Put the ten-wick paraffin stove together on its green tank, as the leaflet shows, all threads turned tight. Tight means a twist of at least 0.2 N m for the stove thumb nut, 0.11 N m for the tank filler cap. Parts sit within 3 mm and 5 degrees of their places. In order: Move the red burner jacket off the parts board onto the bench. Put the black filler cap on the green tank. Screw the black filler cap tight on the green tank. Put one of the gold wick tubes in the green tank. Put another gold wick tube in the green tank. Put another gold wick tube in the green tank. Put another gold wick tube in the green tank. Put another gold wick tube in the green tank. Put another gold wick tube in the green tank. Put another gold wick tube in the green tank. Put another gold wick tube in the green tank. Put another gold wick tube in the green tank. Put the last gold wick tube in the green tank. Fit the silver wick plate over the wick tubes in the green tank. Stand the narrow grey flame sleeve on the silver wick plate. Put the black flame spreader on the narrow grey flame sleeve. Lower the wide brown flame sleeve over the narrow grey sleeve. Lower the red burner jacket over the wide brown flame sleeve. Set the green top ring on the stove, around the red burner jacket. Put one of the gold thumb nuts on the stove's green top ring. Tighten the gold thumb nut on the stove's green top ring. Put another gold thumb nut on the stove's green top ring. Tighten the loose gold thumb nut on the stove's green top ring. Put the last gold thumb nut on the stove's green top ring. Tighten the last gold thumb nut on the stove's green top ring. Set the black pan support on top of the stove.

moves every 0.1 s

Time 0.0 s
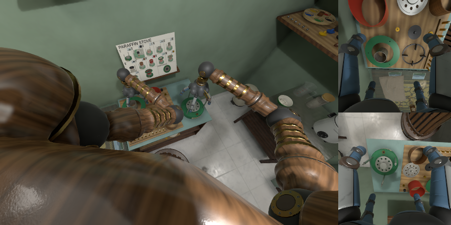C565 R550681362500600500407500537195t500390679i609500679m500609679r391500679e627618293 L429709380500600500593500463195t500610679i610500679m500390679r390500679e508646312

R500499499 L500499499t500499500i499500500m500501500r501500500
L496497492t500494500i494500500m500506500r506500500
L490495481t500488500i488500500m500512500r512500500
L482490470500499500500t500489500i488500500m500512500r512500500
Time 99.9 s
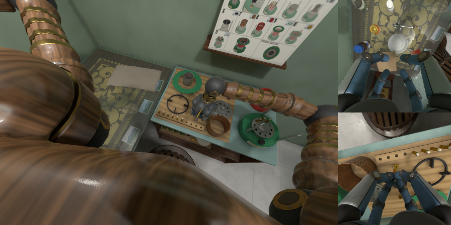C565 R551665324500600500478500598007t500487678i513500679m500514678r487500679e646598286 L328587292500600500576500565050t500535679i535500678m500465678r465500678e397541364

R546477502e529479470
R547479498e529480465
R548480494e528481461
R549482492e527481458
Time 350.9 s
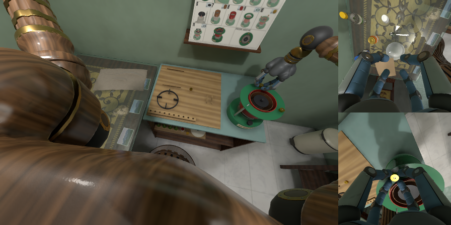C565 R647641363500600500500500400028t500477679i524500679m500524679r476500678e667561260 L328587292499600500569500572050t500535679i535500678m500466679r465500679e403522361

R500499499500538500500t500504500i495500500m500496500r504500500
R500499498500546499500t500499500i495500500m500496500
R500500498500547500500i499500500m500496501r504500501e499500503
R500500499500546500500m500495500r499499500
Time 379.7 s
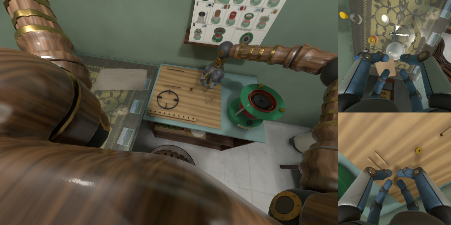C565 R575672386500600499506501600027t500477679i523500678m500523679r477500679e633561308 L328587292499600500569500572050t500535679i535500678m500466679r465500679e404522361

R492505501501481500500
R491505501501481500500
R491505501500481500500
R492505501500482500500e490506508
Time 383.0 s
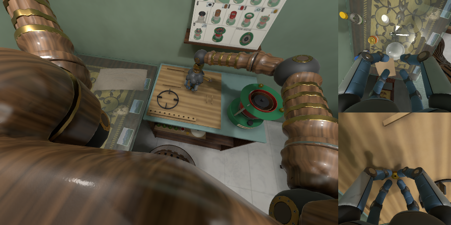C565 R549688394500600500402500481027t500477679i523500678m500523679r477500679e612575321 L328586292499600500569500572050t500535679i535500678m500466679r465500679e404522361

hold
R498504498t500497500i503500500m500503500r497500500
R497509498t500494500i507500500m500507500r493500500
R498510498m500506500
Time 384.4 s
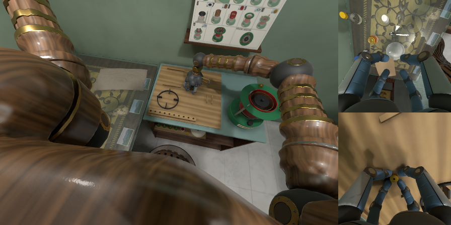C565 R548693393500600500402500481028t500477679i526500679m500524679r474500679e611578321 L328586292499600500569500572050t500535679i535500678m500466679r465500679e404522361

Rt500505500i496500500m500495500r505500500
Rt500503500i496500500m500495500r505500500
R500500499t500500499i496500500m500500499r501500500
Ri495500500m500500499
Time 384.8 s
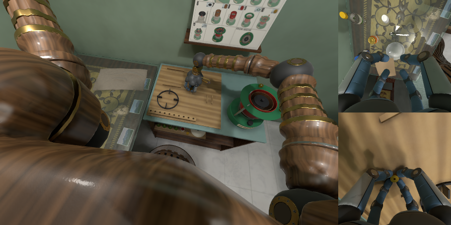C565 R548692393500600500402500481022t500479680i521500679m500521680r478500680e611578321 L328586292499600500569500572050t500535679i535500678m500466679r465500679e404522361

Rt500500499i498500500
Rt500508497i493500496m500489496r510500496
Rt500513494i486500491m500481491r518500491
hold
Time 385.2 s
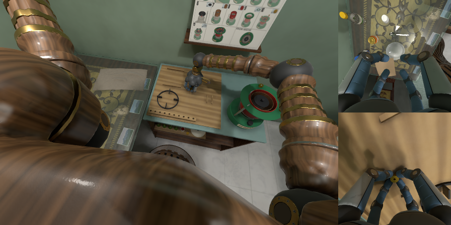C565 R548693393500600500402500481021t500480679i520500679m500520679r479499679e610578321 L328586292499600500569500572050t500535679i535500678m500466679r465500679e404522361

Rt500512494i485500491m499482490r517501490
R502496498500498500500r517501491
R504489496500495500500m500482490r518501490e502492500
R506486493500491500500i485499492m500481490
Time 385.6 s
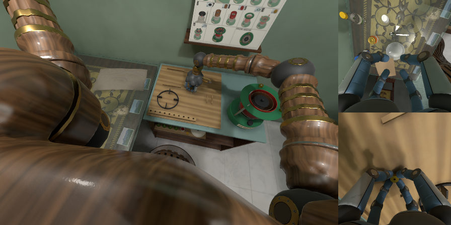C566 R549691393500600500403500477019t500481679i519501678m500520679r480499679e611577321 L328587292499600500569500572050t500535679i535500678m500466679r465500679e404522361

R509489490500486500500t500513493i484499491
R511493488500483500500i483499491m500480489r520501489
R512492488500482500500t500515492i481499489m501477487r522502487
R513491486500482500500e513490494
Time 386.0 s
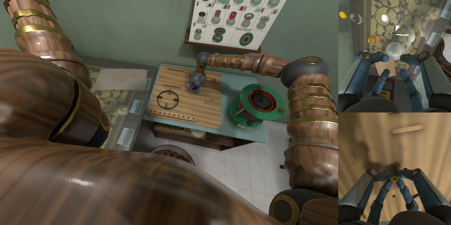C565 R553688388500600500411500455019t500481679i519501678m500520679r480499679e618574318 L328587292499600500569500572050t500535679i535500678m500466679r465500679e404522361

R514490485500482500500
R515487483500482500500m500477487
R517483481500482500500
R520481479499482500500
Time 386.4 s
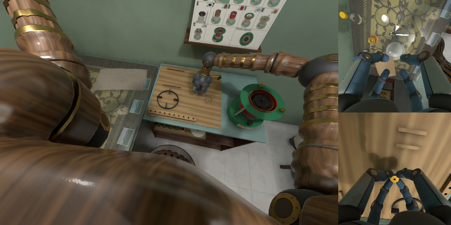C565 R559682381500600501427501432019t500481679i519500678m500520679r480500678e626568313 L328587292499600500569500572050t500535679i535500678m500466679r465500679e404522361

R522478477499482500500e522482484 Le502502502
R523476475499482500500e524479482
R525474474499482500500e525479479 Le503501502
R526473473499482500500e525478476
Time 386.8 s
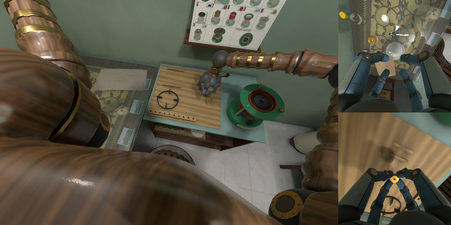C565 R568674372500600501446501416019t500481679i519500678m500520679r480500678e638559304 L328587292499600500569500572050t500535679i535500678m500466679r465500679e404523361

R527472471499483500500e526479473
R528471471499483500500e526478470
R530470470499482500500e524476468
R530470469499482500500e523475465
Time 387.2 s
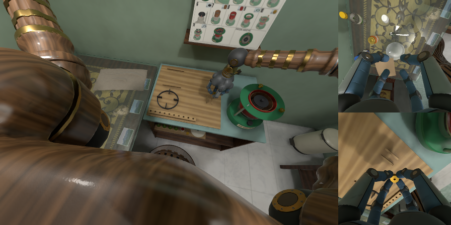C565 R580661360500600501471501404019t500481679i519500678m500520679r480500678e649548290 L328587292499600500569500572050t500535679i535500678m500466679r465500679e404523361

R530468470499482500500e522476463
R530468470499482500500e520478462
R530469469499482500500e519477459
R531470469499482500500e517480458
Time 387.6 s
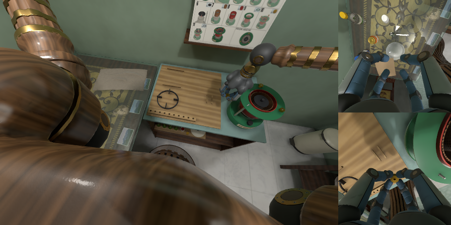C565 R592647347500600501499501400019t500481679i519500678m500520679r480500678e659536272 L328586292499600500569500572050t500535679i535500678m500466679r465500679e404522361

R532471470499483500500e516483456
R535474471499483500500e514485455
R538480472499482500500
R535487476499485500500e515511458
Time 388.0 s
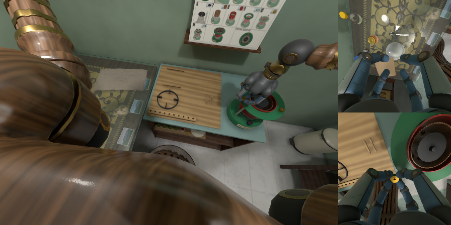C565 R607635334500600501526501403019t500481679i519500678m500520679r480500678e665530251 L328587292499600500569500572050t500535679i535500678m500466679r465500679e404522361

R527494482499490501500e512519470
R516498490499494500500e507512484
R506499496e502504497
Re500502503
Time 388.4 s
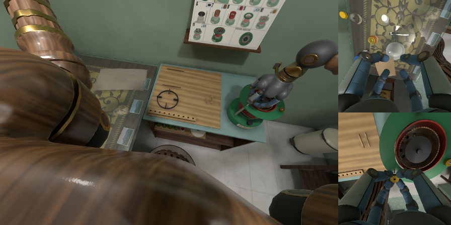C565 R617633328500600500539501408019t500481679i519500678m500520679r480500678e668535242 L328586292499600500569500572050t500535679i535500678m500466679r465500679e403522362

hold
R500500499500500500500
hold
hold
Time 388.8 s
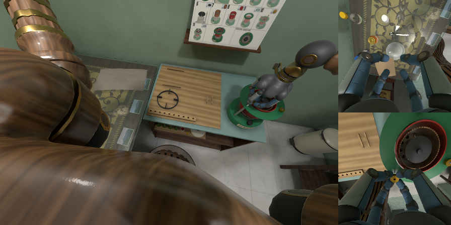C565 R617633328500600500539500408019t500481679i519500678m500520679r480500678e669535242 L328587292499600500569500572050t500535679i535500678m500466679r465500679e404522361

hold
hold
R500506499
R501512499
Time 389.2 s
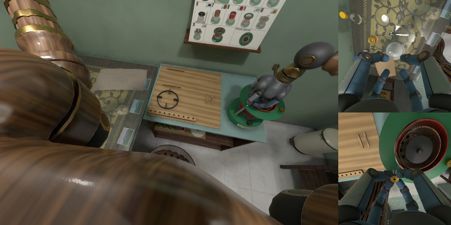C565 R617635328500600500539500408019t500481679i519500678m500520679r480500678e669536242 L328587292499600500569500572050t500535679i535500678m500466679r465500679e404522361

R501512500e501506504
R501508499e500503504
R501506498e500503503
R500505498
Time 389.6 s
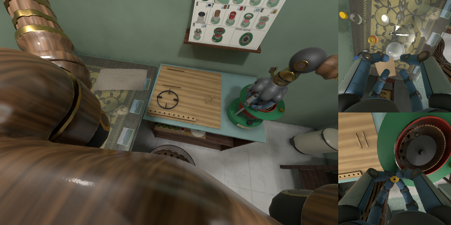C565 R617639328500600500539500408019t500481679i519500678m500520679r480500678e669538243 L328587292499600500569500572050t500535679i535500678m500466679r465500679e404522361

R500503499
hold
hold
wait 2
R501504499
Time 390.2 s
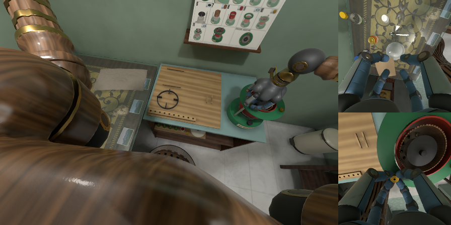C565 R617640328500600500539500408019t500481679i519500678m500520679r480500678e669539243 L328587292499600500569500572050t500535679i535500678m500466679r465500679e404522361

R501508499500503500500t499515492i481498489m501477486
R500506499500520500500
R500502499500538500500e499497503
R501500498501545500500
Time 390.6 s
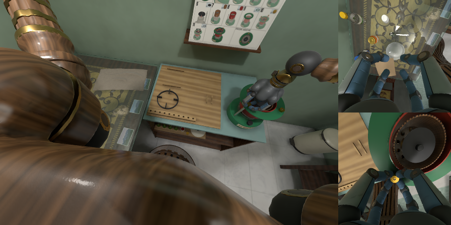C565 R617642328500600500510500401019t500481679i519500678m501520679r480500678e669539244 L328587292499600500569500572050t500535679i535500678m500466679r465500679e404522361

R501500498500546500500e499497502
R501500499500547500500
R501500499500547500500e498496504
R501500499500547500500
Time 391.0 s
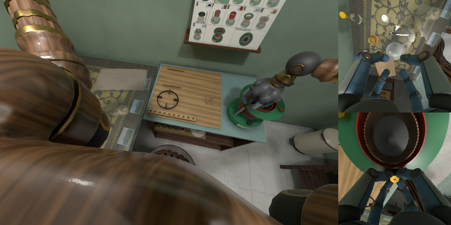C565 R617642328500600500443500418019t500481679i519499678m501519679r480500678e669538244 L328587292499600500569500572050t500535679i535500678m500466679r465500679e404522362

R500500499500547500500t499515492i481500489m499477487e498496504
R500500499500547500500
R501500499500547500500e498496504
R501500499500547500500
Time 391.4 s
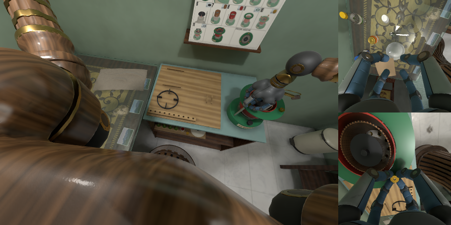C565 R617642328500600500403500477019t500481679i519500678m501520679r480500678e668536245 L328587292499600500569500572050t500535679i535500678m500466679r465500679e404522362

R501500499500547500500e497494505
R501500499500546500500
R501500499500546500500m498477486r521500488e498496504
R501500499500547500500
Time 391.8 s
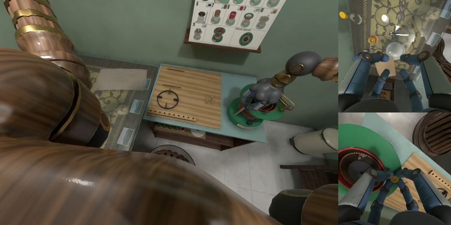C565 R617642328500600500411500546019t500481679i519500678m501520679r480500678e668533245 L328587292499600500569500572050t500535679i535500678m500466679r465500679e404522362

R501500500500547500500e498496504
R501500500500547500500e498494503
R501500499500547500500
R501500499500547500500e498495503
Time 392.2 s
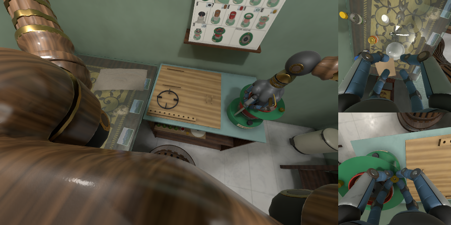C565 R617642328500600499464501593019t500481679i519500678m501519679r480500678e667531246 L328587292499600500569500572050t500535679i535500678m500466679r465500679e404522362

R501500499500547500500e497493504
R501500499500547500500e497494504
R502500499501547500500e498494501
R502500499501547500500e497494502
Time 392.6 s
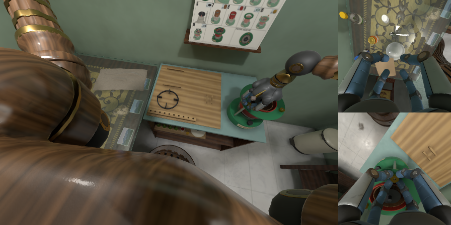C565 R617642328500600500534500594019t500481679i519500678m501519678r480500678e665527247 L328587292499600500569500572050t500535679i535500678m500466679r465500679e404522361

R501500499500547500500e497494504
R501500499500546500500e497493504
R502500499501546500500
R502500499501547500500e496492503
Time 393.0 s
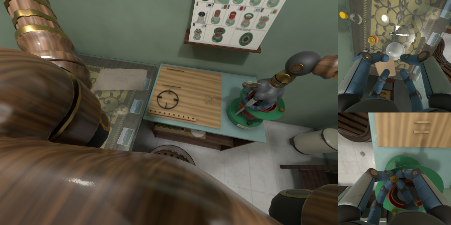C565 R617642328500600499583500556019t500481679i519500678m500519678r480499678e664524248 L328587292499600500569500572050t500535679i535500678m500466679r465500679e404522361

R501500499500547500500
R501500499500547500500e496492504
R501500499500547500500
R501500499500547500500e495491505
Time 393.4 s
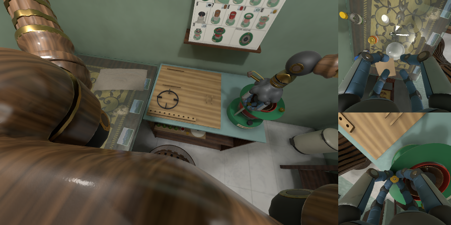C565 R617642328500600500598500478019t500481679i519500678m500519678r480499678e662520250 L328587292499600500569500572050t500535679i535500678m500466679r465500679e404522361

R501500498501545500500
R501500498501530500500
R501500499500512500500e498497503
hold
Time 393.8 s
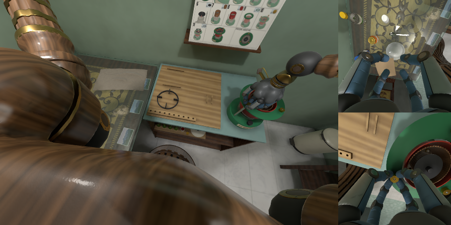C565 R617642328499600500578501438019t500481679i519500678m500519678r480499678e661517250 L328587292499600500569500572050t500535679i535500678m500466679r465500679e404522362

hold
R501496498t499513492i483500490m500481489r518501490e502504499
R501493498500497500500t500506497i493500496m500492496r508500496e506510494
R501493499500481500500t500500499i501500500m500501500r500501500e509517493
